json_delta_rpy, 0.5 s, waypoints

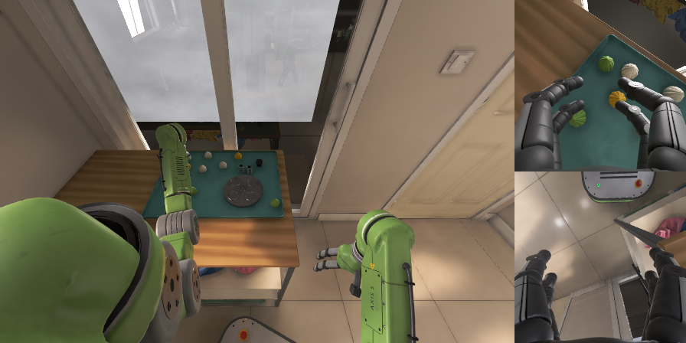R 369 -120 60, 0 0 -100, 0 100 0, 126, tips 18 -74 147, 18 74 147, -18 74 147, -18 -74 147. L 529 646 92, 28 52 -81, 88 -47 -1, 45, tips 18 30 147, 18 -30 147, -18 -30 147, -18 30 147. Base. Head 25 46. Camera 105 36 668, 63 29 -72, 42 -91 0

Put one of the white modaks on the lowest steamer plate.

{"right": {"position": {"x": 0.1, "y": 0.1, "z": -0.1}, "rotation": {"roll": 0.1, "pitch": 0.1, "yaw": 0.0}}, "left": {"position": {"x": 154.8, "y": -52.8, "z": -21.1}, "rotation": {"roll": -2.6, "pitch": 1.2, "yaw": -6.2}, "thumb": {"thumb_x": 0.0, "thumb_y": 0.1, "thumb_z": 0.0}, "index": {"index_x": 0.0, "index_y": -0.1, "index_z": -0.1}, "middle": {"middle_x": 0.0, "middle_y": 0.3, "middle_z": -0.1}, "ring": {"ring_x": 0.0, "ring_y": 0.5, "ring_z": -0.1}}, "base": {"forward": -0.1, "left": 0.1, "turn_left": 0.0}, "head": {"pan": -0.1, "tilt": 0.0}}
